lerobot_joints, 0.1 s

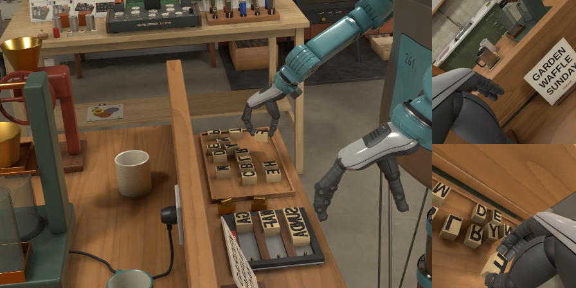R joints -38 57 7 124 11 -61 72, 299 -447 66, 0 -1 -100, 84 -55 0, 31, tips 15 24 124, 21 70 125, 4 70 125. L joints 52 84 -43 126 74 -65 28, 415 341 312, 0 0 -100, -97 26 0, 96, tips 15 12 123, 21 -106 124, 4 -106 125. Torso joints 445. Base. Camera 834 1122 853, -23 -87 -44, -96 28 -5
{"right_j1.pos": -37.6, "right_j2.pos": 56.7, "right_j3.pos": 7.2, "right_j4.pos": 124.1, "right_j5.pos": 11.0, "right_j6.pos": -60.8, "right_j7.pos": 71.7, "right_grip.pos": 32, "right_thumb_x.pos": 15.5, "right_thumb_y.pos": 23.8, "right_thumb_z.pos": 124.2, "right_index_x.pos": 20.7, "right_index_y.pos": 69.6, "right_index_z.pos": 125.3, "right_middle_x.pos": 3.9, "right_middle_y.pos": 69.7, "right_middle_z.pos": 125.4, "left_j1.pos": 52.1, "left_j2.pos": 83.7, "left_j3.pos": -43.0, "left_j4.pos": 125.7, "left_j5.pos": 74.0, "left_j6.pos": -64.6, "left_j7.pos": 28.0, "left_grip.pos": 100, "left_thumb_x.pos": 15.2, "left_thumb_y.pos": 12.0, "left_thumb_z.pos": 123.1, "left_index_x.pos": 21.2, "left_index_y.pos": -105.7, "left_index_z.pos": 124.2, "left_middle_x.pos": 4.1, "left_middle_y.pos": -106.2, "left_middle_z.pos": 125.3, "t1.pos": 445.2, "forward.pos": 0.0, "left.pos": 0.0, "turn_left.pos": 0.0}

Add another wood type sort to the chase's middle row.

{"right_j1.pos": -30.5, "right_j2.pos": 55.4, "right_j3.pos": -0.7, "right_j4.pos": 127.1, "right_j5.pos": 7.5, "right_j6.pos": -66.0, "right_j7.pos": 72.1, "right_grip.pos": 17, "right_thumb_x.pos": 16.6, "right_thumb_y.pos": 39.0, "right_thumb_z.pos": 120.7, "right_index_x.pos": 20.3, "right_index_y.pos": 59.5, "right_index_z.pos": 123.1, "right_middle_x.pos": 4.2, "right_middle_y.pos": 62.9, "right_middle_z.pos": 123.4, "left_j1.pos": 52.2, "left_j2.pos": 83.7, "left_j3.pos": -42.9, "left_j4.pos": 125.7, "left_j5.pos": 74.1, "left_j6.pos": -64.7, "left_j7.pos": 27.9, "left_grip.pos": 100, "left_thumb_x.pos": 15.2, "left_thumb_y.pos": 12.0, "left_thumb_z.pos": 123.1, "left_index_x.pos": 21.2, "left_index_y.pos": -105.7, "left_index_z.pos": 124.2, "left_middle_x.pos": 4.1, "left_middle_y.pos": -106.2, "left_middle_z.pos": 125.3, "t1.pos": 444.4, "forward.pos": -0.1, "left.pos": -0.1, "turn_left.pos": 0.0}
